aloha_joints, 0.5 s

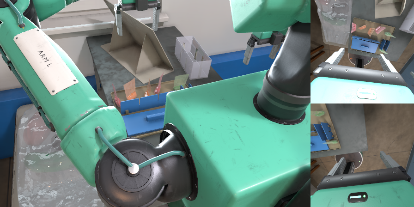R joints 111 75 -97 125 -78 98 -130, 438 -361 1053, 0 0 -100, 0 -100 0, 110. L joints 113 23 -91 89 -69 98 -113, 583 63 1158, 0 0 -100, 0 -100 0, 110. Torso joints 604. Base. Camera -134 308 1530, 67 -30 -68, -37 -93 5
[1.967, 0.405, -1.587, 1.548, -1.209, 1.717, -1.974, 1.00, 1.940, 1.312, -1.686, 2.178, -1.355, 1.713, -2.265, 1.00, 0.604, 0.000, 0.000, 0.000]

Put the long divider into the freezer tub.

[1.966, 0.404, -1.587, 1.547, -1.210, 1.717, -1.975, 1.00, 1.940, 1.311, -1.687, 2.177, -1.355, 1.713, -2.266, 1.00, 0.604, -0.022, -0.096, 0.218]
